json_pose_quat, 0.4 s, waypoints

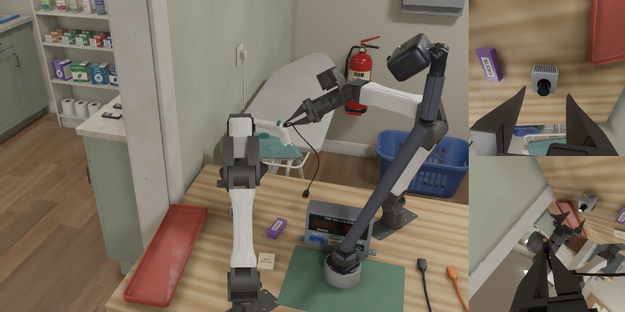R 393 -141 278, 38 84 -39, -66 -4 -75, 10. L 390 68 99, 5 -15 -99, 96 27 1, 75. Camera -627 822 993, 69 -51 -51, -60 -80 -2
{"right": {"position": [0.393, -0.141, 0.278], "rotation": [0.551, -0.721, 0.418, 0.053], "gripper": 0.010}, "left": {"position": [0.390, 0.068, 0.099], "rotation": [0.067, 0.601, 0.795, -0.044], "gripper": 0.075}}

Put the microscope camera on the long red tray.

{"right": {"rotation": [0.548, -0.723, 0.416, 0.049], "gripper": 0.000}, "left": {"position": [0.386, 0.078, 0.079], "rotation": [0.047, 0.559, 0.827, -0.035]}}
